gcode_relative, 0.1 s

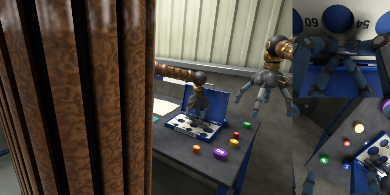R 703 -209 239, 0 0 -100, 0 100 0, 195, tips 0 -110 179, 109 0 179, 0 109 179, -109 0 179. L 743 121 37, 17 1 -99, -76 64 -12, 25, tips 0 25 174, 24 3 174, -1 -19 172, -20 -2 172. Base. Camera -249 -341 579, 69 63 -36, 68 -73 1

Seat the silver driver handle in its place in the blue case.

T1 G91 G1 X-0.4 Y-0.2 Z0.3
T2 G91 G1 X-0.3 Y-0.2 Z0.3 A0.0 B0.0 C0.0 S59.1
T2 M100 (thumb) 0.0 1.2 1.1
T2 M100 (index) 2.5 -1.2 1.6
T2 M100 (middle) 1.2 -2.9 1.0
T2 M100 (ring) -4.0 0.4 1.7
